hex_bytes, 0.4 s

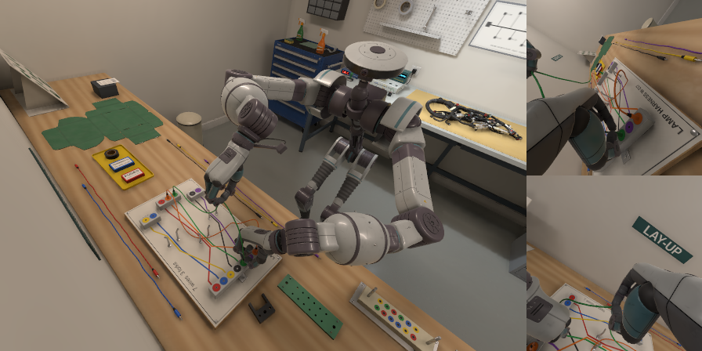R -64 519 450, -10 99 -10, -68 -14 -72, 0, tips 24 50 134, 28 64 135, 9 55 78. L 15 711 377, -31 92 -24, 73 7 -68, 0, tips 23 -47 133, 27 -68 136, 9 -55 79. Base. Camera 777, 7 67 74, 99 -11 0

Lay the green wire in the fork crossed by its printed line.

800800800800800800FED8008008008008008008008008007CF7F6767800800800FF47DF8A485B7DE7518668007FF83A800800800
